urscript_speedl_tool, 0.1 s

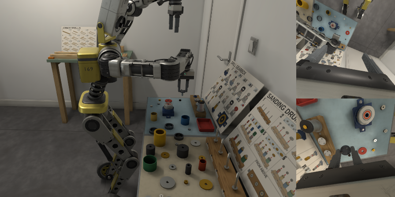R 206 496 1167, 1 100 0, -100 1 4, 31. L 140 160 1230, 0 100 0, -15 0 99, 110. Base. Camera 613, 0 43 90, 100 0 0

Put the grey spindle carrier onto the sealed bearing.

speedl(in_tool([0.151, 0.161, 0.005, -0.01, 0.00, 0.04]), a=5) # right
rq_move(255) # right
speedl(in_tool([0.000, 0.000, 0.000, 0.00, 0.00, 0.00]), a=5) # left
rq_move(0) # left
set_base([0.000, 0.000, 0.00])
